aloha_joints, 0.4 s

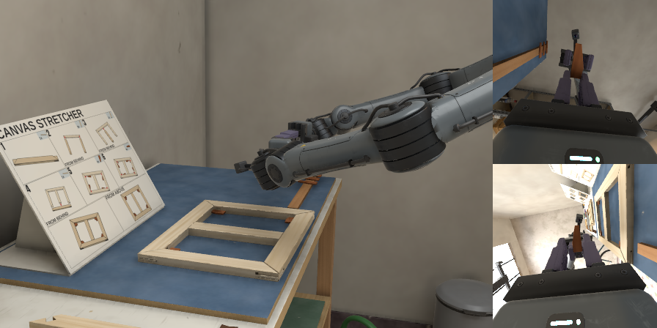R joints 59 25 -75 56 -14 49 -37, 658 -1 163, 18 98 -1, 0 -1 -100, 32. L joints 59 34 -82 68 -5 48 -29, 626 36 162, 17 -99 -1, 2 -1 100, 19. Torso joints 458. Base. Camera 182 1302 460, 39 -89 -24, -91 -40 1
[1.035, 0.597, -1.426, 1.179, -0.086, 0.836, -0.515, 0.21, 1.033, 0.437, -1.314, 0.986, -0.252, 0.853, -0.654, 0.34, 0.458, 0.000, 0.000, 0.000]

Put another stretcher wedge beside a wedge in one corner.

[1.093, 0.690, -1.418, 1.233, -0.327, 0.771, -0.230, 0.15, 1.184, 0.719, -1.439, 1.337, -0.416, 0.565, -0.708, 0.34, 0.458, 0.000, 0.000, 0.000]
